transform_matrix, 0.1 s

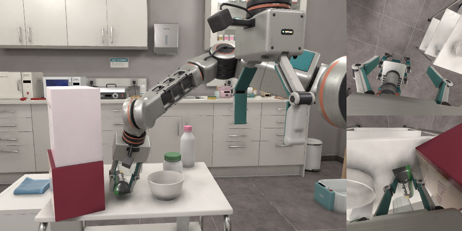R 710 -476 40, 19 -38 -90, 98 8 17, 46. L 492 -61 286, 0 0 -100, 0 -100 0, 144. Camera 718 308 376, -21 -97 -15, -98 21 0
right matrix: -0.009 0.982 0.190 0.710 0.920 0.082 -0.382 -0.476 -0.391 0.171 -0.904 0.040; gripper: 0.046
left matrix: 1.000 0.003 -0.002 0.492 0.003 -1.000 -0.001 -0.061 -0.002 0.001 -1.000 0.286; gripper: 0.144

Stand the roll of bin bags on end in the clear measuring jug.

right matrix: -0.004 0.972 0.233 0.711 0.976 0.055 -0.213 -0.475 -0.220 0.227 -0.949 0.060; gripper: 0.040
left matrix: 1.000 0.004 -0.001 0.491 0.004 -1.000 -0.001 -0.061 -0.001 0.001 -1.000 0.286
